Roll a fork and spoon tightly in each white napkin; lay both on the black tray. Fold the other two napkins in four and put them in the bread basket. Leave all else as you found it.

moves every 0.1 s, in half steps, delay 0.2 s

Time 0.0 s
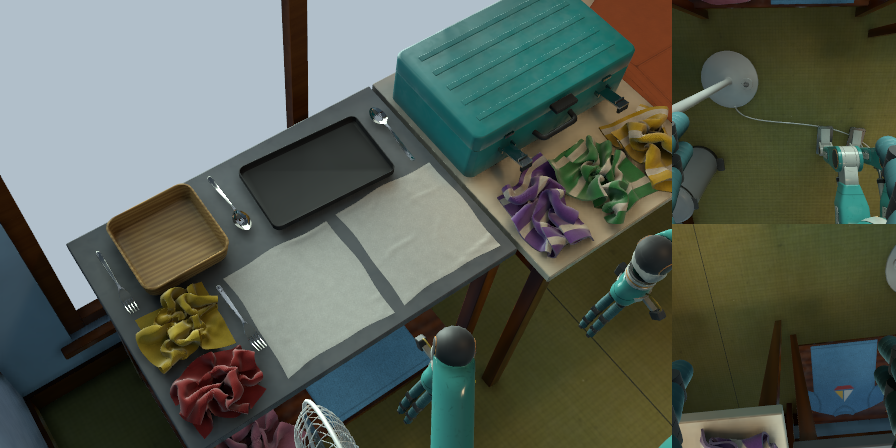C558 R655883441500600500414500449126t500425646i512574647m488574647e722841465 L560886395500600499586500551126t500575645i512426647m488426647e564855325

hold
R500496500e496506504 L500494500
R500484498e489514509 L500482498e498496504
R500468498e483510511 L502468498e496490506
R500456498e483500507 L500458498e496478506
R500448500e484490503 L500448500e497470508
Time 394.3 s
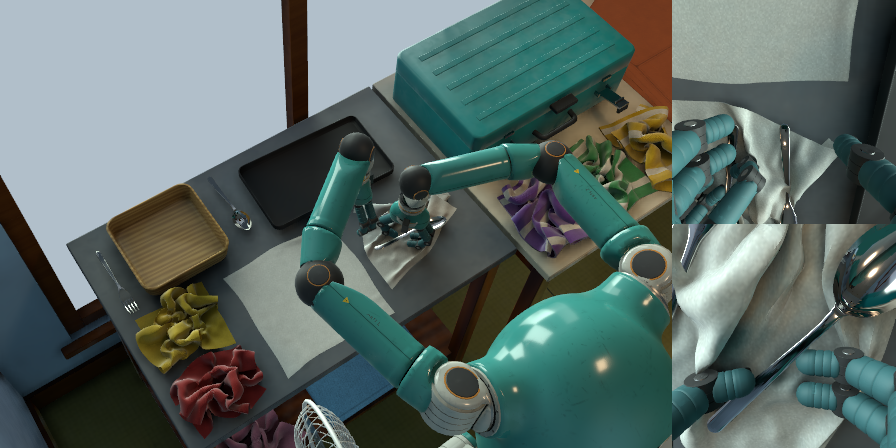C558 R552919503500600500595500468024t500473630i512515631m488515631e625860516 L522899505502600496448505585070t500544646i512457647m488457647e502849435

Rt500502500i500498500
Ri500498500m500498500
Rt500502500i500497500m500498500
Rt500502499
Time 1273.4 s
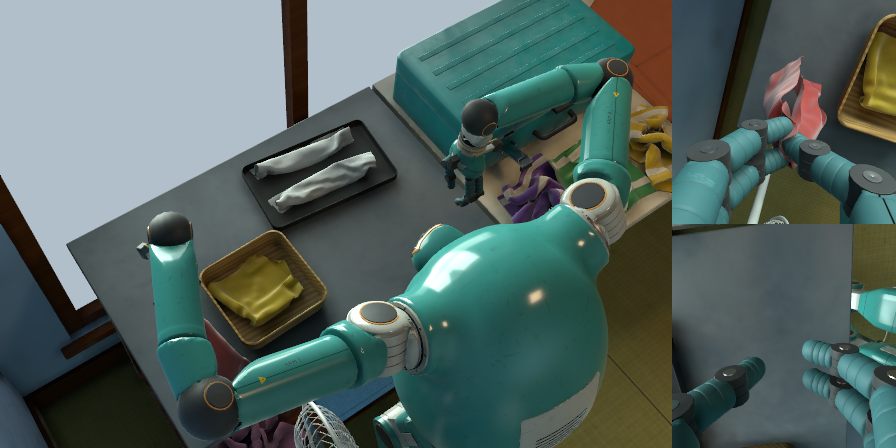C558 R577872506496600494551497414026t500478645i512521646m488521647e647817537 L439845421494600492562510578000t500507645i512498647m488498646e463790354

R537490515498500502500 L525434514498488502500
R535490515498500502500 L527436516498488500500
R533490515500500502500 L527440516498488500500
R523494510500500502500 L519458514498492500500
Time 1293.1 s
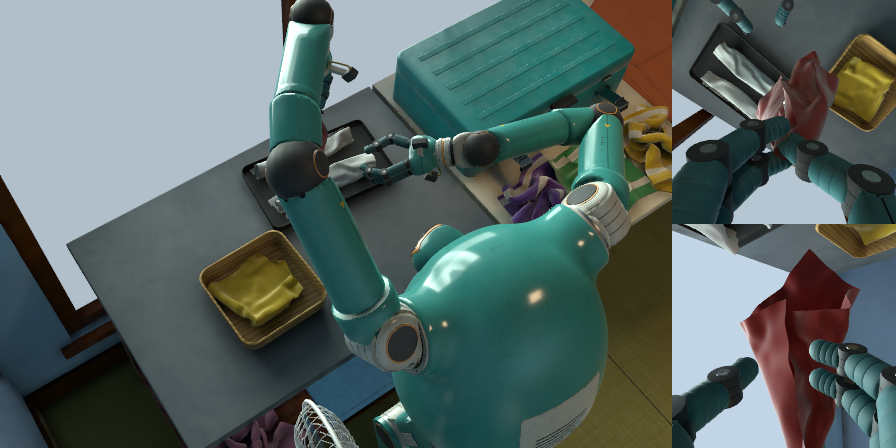C558 R528853512407534511488500401036t500473645i512526646m488526647e650846532 L498807510502600505460506409000t500505644i512496648m488500645e493751432

hold
hold
hold
hold
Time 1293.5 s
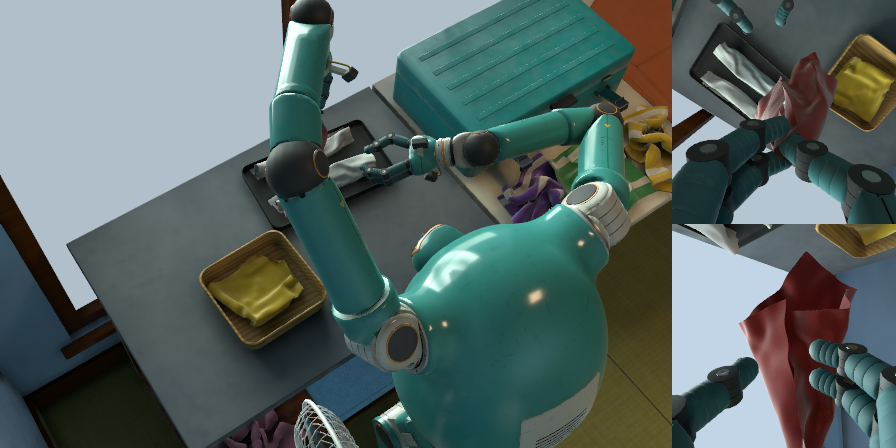C558 R528853512407534511488500401036t500473645i512526646m488526647e650846532 L498807510502600505460506409000t500505644i512496648m488500645e493751432

hold
hold
hold
hold
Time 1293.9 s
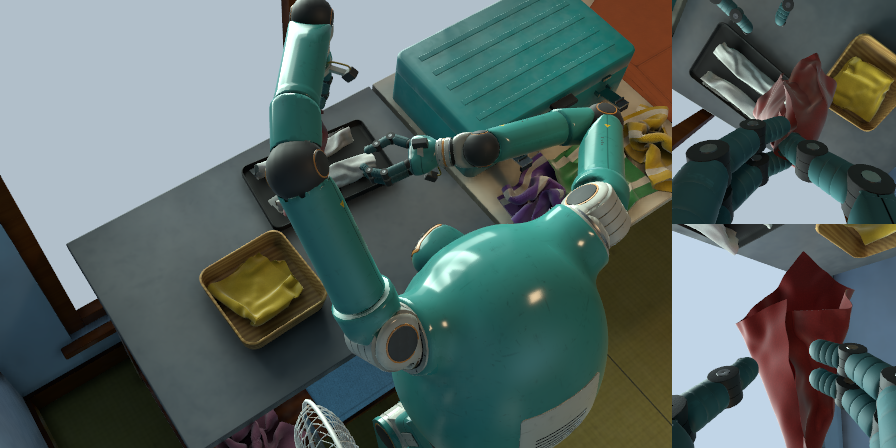C558 R528853512407534511488500401036t500473645i512526646m488526647e650846532 L498807510502600505460506409000t500505644i512496648m488500645e493751432

hold
R496512502500504502500t500503500i500497500m500496500
R492522503502506504500t500503499m500497499
R490532503502510506500t500512497i500491498m500490498
R486538503502512506500t500502500i500498500m500497500
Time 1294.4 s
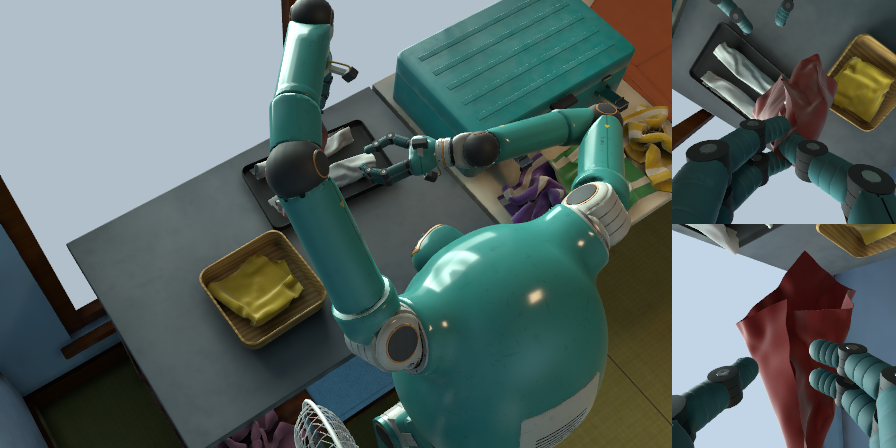C558 R527854512407534512487500401035t500473645i512526646m488525647e650848531 L498807510502600505460506409000t500505644i512496648m488500645e493751432

R482542503502514506500t500510497i500492498m500491498
R482542505502514506500t500496502i500502501m500503501
R482542505501514508500
R480540502501514508500
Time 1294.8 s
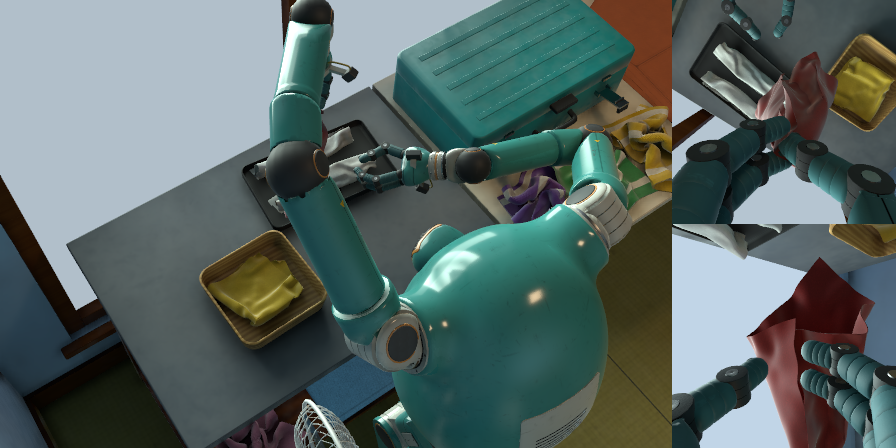C558 R524862513407529520479500402022t500480644i512520646m488519646e647861526 L498807510502600505460506409000t500505644i512496648m488500645e493751432

R476538504502514506500
R474536504504512506500
R471530506502512506500
R467526506502512504500
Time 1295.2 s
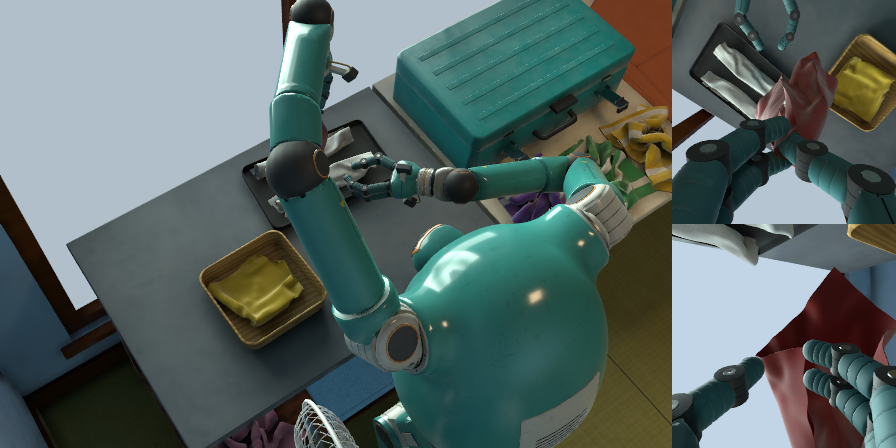C558 R520871514408524530469500405027t500477646i512522646m488522647e643874518 L498807510502600505460506409000t500505644i512496648m488500645e493751432

R470518504502510502500
R478514502500508502500
R488506501
hold
